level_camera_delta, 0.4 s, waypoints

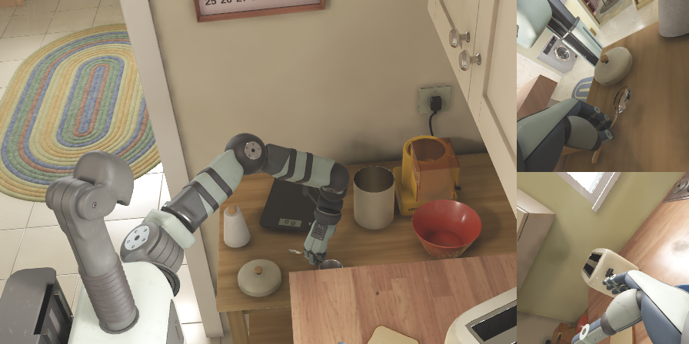R 78 980 650, 35 -12 93, 87 42 -27, 81, tips 13 -10 103, 18 89 104, 3 90 105, -11 90 102. L 12 1314 1182, 8 99 13, 56 -15 81, 0, tips 12 -35 104, 20 -46 104, 5 -45 105, -8 -36 47. Camera 1337, -7 65 76, 99 10 0

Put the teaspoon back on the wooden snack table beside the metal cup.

R499500500500500500500 L500506500500500500500t501483492i498507497m499508496r500500500
